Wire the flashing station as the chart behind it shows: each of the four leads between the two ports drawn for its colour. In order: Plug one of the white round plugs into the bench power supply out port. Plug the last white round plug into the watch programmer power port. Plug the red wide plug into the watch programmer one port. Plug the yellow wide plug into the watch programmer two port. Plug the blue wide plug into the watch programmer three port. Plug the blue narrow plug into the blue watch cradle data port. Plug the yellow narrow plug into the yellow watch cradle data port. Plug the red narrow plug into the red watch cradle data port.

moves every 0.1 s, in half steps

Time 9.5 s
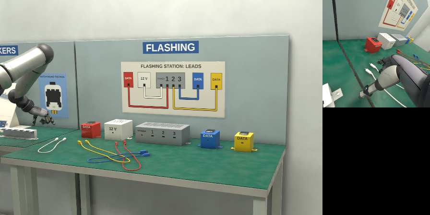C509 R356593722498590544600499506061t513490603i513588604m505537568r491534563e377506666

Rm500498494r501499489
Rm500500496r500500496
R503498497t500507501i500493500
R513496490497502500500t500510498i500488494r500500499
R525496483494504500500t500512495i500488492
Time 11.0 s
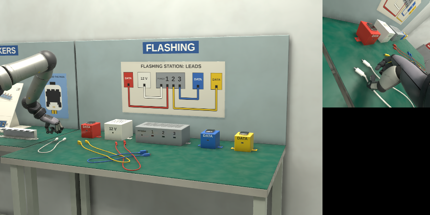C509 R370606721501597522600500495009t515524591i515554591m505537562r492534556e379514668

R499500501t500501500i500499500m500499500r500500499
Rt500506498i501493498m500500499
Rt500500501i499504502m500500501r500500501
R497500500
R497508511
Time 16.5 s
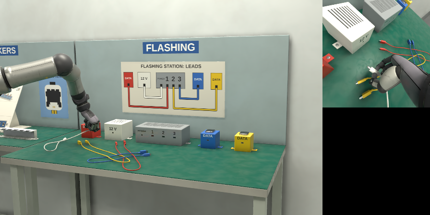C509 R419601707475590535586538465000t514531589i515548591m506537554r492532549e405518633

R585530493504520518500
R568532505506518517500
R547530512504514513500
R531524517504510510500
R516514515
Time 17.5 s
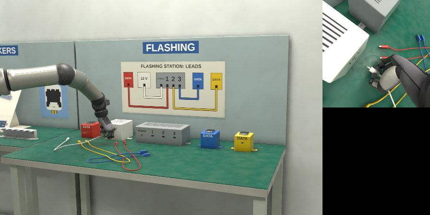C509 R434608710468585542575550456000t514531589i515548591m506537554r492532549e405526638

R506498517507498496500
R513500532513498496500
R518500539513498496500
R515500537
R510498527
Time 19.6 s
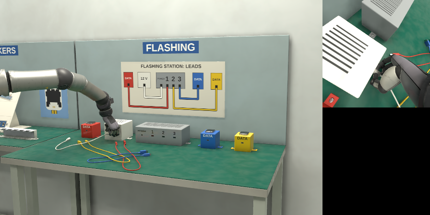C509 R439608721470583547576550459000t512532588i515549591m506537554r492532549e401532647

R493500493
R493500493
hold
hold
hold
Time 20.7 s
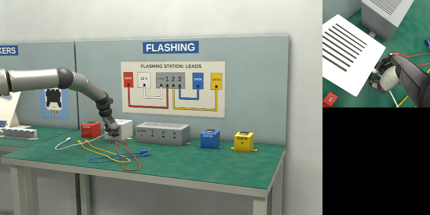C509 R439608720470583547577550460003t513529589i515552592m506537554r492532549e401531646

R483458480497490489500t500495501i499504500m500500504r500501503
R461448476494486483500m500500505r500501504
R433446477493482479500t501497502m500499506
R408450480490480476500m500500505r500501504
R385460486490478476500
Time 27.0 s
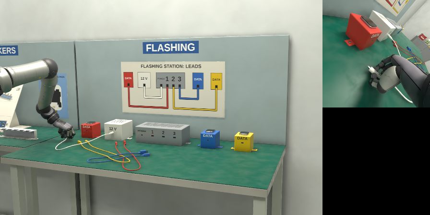C509 R384613726505597522598500478000t515529590i516547591m506537553r492532549e380522670

R490430476503502508500
R482418458504504515500e542440446
R477416441507508521500
R471422430506508523500
R471436427505506521500
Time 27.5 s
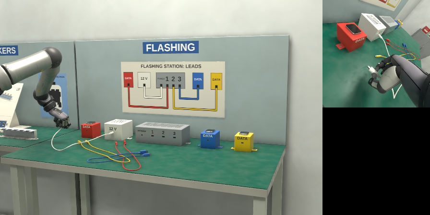C509 R380598716494596526596513474000t515529590i516547591m506537553r492532549e387510659

R471452433504504518500
R475464445503504514500
R483478463
hold
R494496494
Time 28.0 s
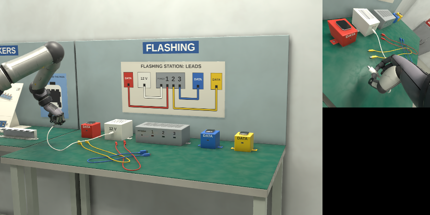C509 R376592708488595528594520473000t515529590i516547591m506537553r492532549e393505649

hold
hold
B500497500
B500490500
B500480500
B500469500
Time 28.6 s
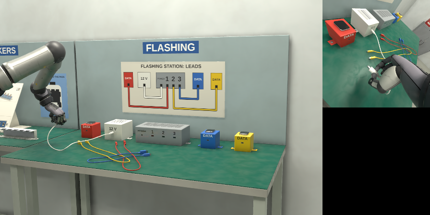C509 R379592706488595528594520473000t515529590i516547591m506537553r492532549e396505647

B501458500
B501449501
B501443501
B500438500
B500434500
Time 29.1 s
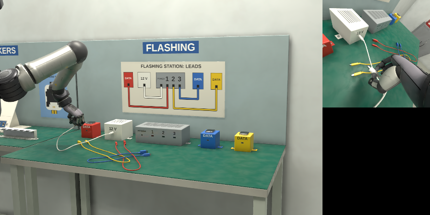C509 R405592696488595528594520473000t515529590i516547591m506537553r492532549e422505637

B500432500
B501432501
B501434501
B501437500
B500443500
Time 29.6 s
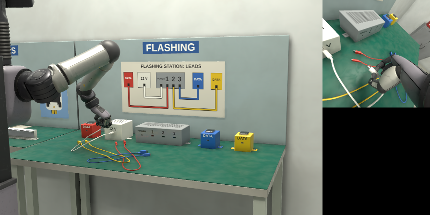C509 R439592683487595528594520473000t515529590i516547591m506537553r492532549e455505625

B500451500
B500460500
B500469500
B500479500
B501490500
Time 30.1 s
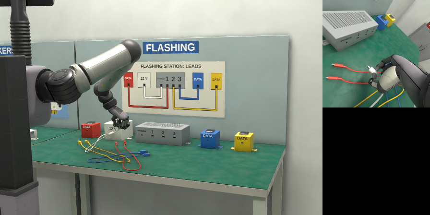C509 R457592676487595528594521473000t515529590i516547591m506537553r492532549e473505617

B508497500
B519499500
R499500504500500500500 B529498500
R506504506 B529497501
B518497501
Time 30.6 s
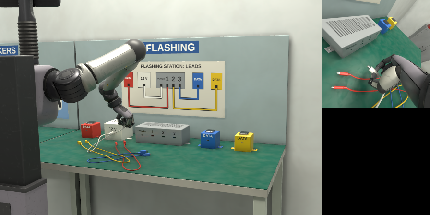C509 R462592685487595528594520473000t515529590i516547591m506537553r492532549e478505626

hold
hold
hold
hold
hold
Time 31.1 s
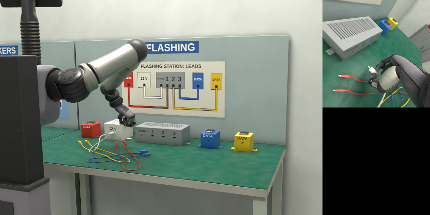C509 R462592686487595528594520473000t515529590i516547591m506537553r492532549e479505627

hold
hold
R504512496503502506500
R513528496504504513500
R525550500507508524500
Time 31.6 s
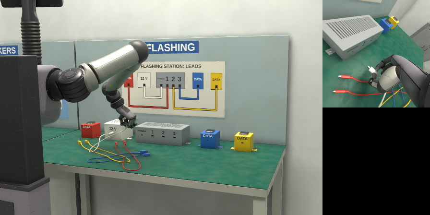C509 R463594686485594529593523473000t515529590i516547591m506537553r492532549e481506626

R534562508510510532500
R538564521510512535500
R536558532512510534500
R529544536509508525500
R520530534507506518500
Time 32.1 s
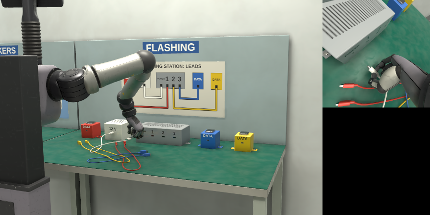C509 R470606690467587537583545469000t515529590i516547591m506537553r492532549e486516623

R512516522
R506506514503502506500
hold
hold
hold
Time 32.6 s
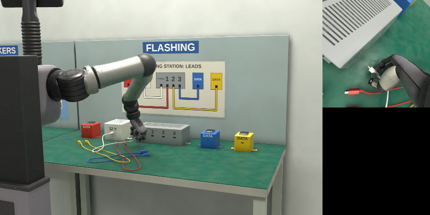C509 R472608694463584539580550468000t515529590i516547591m506537553r492532549e487518623

hold
R503500514
R509500531499502501500
R512500539
R512500537
R509498528
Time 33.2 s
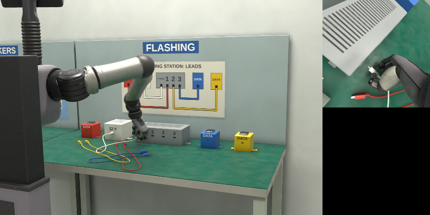C509 R474608699463584539580550467000t515529590i516547591m506537553r492532549e485520627

R507498518
R504498515
R504498515
R503498517
R504496518
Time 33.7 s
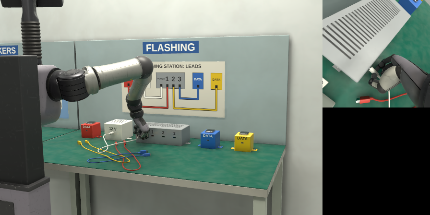C509 R475608702463584539580550467000t514530589i516547591m506537553r492532549e484521629

R503496520
R503494523
R502494527
R502492530
hold
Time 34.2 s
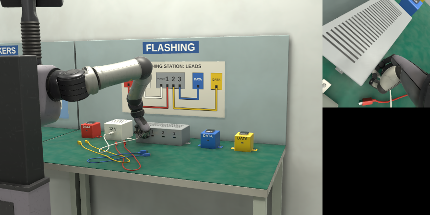C509 R476608704463584539580550466000t513530589i515547591m506537553r492532549e483522631

R499494521
hold
hold
hold
R497498509
R494498500
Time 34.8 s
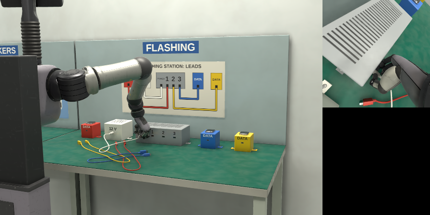C509 R476608704463584539580550466000t512530589i515548592m506537553r492532549e483522631

R494500494
R493500493
hold
R493498496
hold
hold
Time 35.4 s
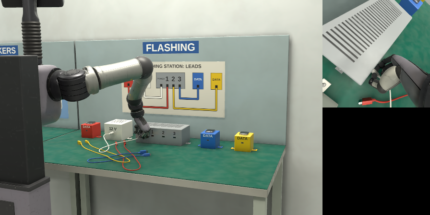C509 R476608704463584539580550467000t515530589i516547591m506537553r492532549e483521630

hold
R496498499t502512494i503488493
R497498500t499500500i500499500
Rt500498500i500501500
R497498500t500497500i500502500
R500488494t501497499i500503499
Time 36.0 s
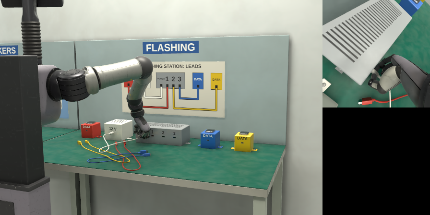C509 R476608704463584539580551467003t514527589i515550592m506537553r492532549e483521630

R505474486t500494500i499506499m500500502r500500502
R512456473500498497500t500496501i499507499m500500505r500501504
R518444459498494493500i499504500
R512436442498484487500t500500501m500500505r500501503
R505436429498474479500m500500505r500501503
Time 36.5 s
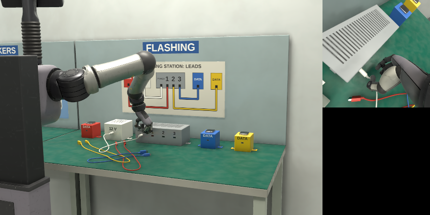C509 R479598696465586537584547471011t514523590i514556591m506537559r492533553e486516623

R493446421497470475500
R483458420497470475500
R478474428498474479500
R477486441498480484500
R484494462498488490500
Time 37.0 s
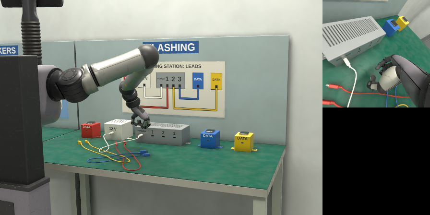C509 R476592682472591530593533487010t514523590i514556591m506537562r492533555e490510609

R488496480
R494498494
hold
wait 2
Rt500498504i500503505m499500504
Rt500489511i500513512m499503519
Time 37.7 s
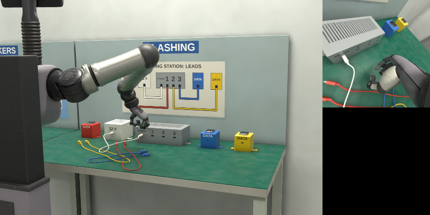C509 R475592680473592529594531488011t514523591i514557592m505537563r492533555e490510608

Rt500477514i502525513m498522537
Rt500471509i503528507m500544538
Rt499476503i504517502m499548524
Rt498486499i504507500m502533507
Ri503503500m501517500
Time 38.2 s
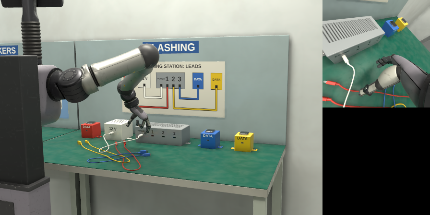C509 R475592680473592529594531488081t514491604i518587605m504583606r492533555e490510608

Ri502502499
R497498500500498497500t500504501i501495500m501495500
R486494506499496496500t500511501i501488500m500488500
R472490515500492492500t500512501m500488500
R454488530500482486500t500513500m500488500e478486548
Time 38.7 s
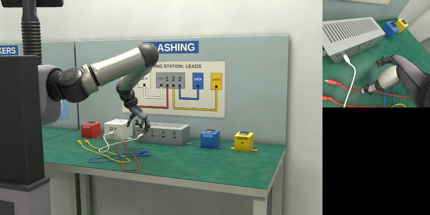C509 R474591681474592528595530490066t513499605i520576606m505579605r492533555e489509610

R440492542498474479500t500511500i500493499m500488500e467482568
R436506549497466472500t500512500i500488500m500488500e459486585
R438522552497464469500t500513500i500487500m500488500
R448538550498464470500t500511500i500488500m500489500
R460550544500466472500t500510500i500495500m500495500
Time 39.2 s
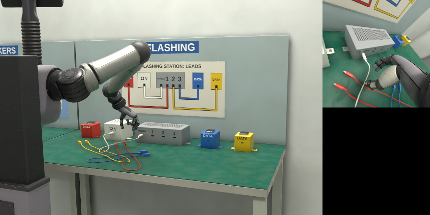C509 R463593690486597522599512511033t513516605i520562605m505561605r492533555e481506626

R472550534500472477500t500503500i500495500m500495500
R482544524500478483500t500503500m500498500
R490528516500488489500t500504499i499497500m500496499
Rt501514496i499493498m500492497r500501498
Rt500504499i500498499m500498499r500501500
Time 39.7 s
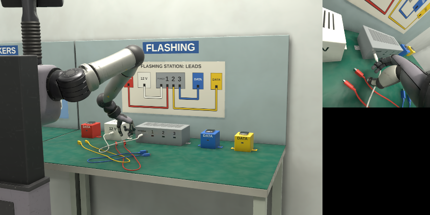C509 R460602695495598520597500525018t513524604i520556605m505555604r492533555e475510636

Rt500498501i500501501m500502501r500500501
Ri500503501
Ri500502501
R496506504
R493518516
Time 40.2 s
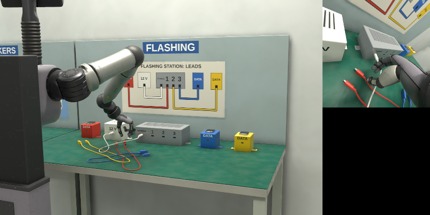C509 R459602695495598520597500525021t513523605i520557605m505556605r492533556e475510636

R493532524500502500500
R492544528
R493546524501502501500
R495542514
R496530507
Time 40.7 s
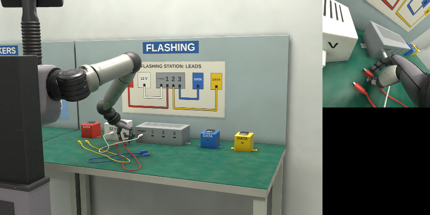C509 R459611700495598520597500524021t513523605i520557605m505556605r492533556e472516642

hold
hold
R499500499
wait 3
Rt500505500i500495500m500496500
Rt500506500m500495500
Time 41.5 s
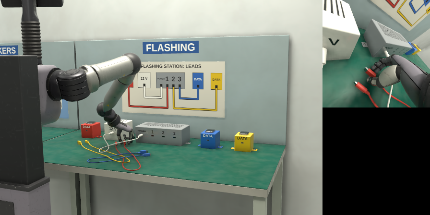C509 R458612700495598521597500524021t513523605i520557605m505556605r492533556e471518643

Rt500506500i500494500m500495500
Rt500505500i500494500m500494500
Rt500505500i500494500m500495500
Rt500505500i500494500m500494500
Rt500501499i500499499m500494499
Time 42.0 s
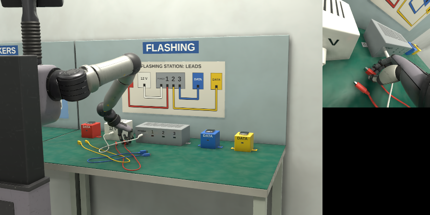C509 R459612700495598521597500524006t513529605i520548606m505549606r492533556e471518643

Rt501510497i499494498m500495498r500500499
Rt503527487i497487494m499489493r500500498
Rt506540475i496480490m499483489r500500497
Rt507542471i495478488m498481487
Rr500500498
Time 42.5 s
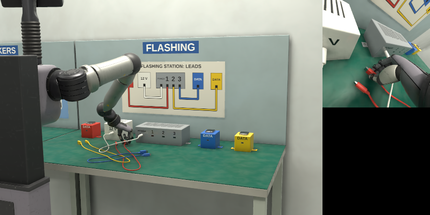C509 R458612700495598521597500524002t513532604i519547606m504547605r492534553e471518643

Rt506540473r500500498
Rr500500498
Rr500500498
hold
Rr500500498
Rr500498499
hold
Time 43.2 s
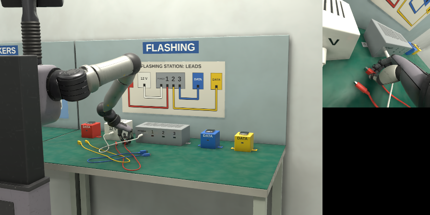C509 R458612700495598521597500524002t513532604i520547605m506547605r492533549e471518643

hold
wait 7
R499484499499502501500
R500468497500504506500
R506450494502508518500
R511442489502512533500
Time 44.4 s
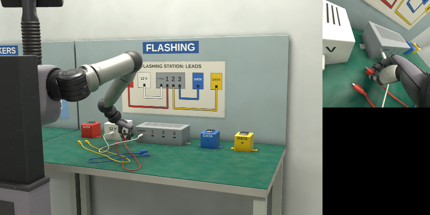C509 R459607700490597521598506521002t513532604i520547605m506547605r492532549e473515641

R517442483501516542500
R522448477502518547500
R524456473502518547500
R528462468502518547500
R531470466502518547500
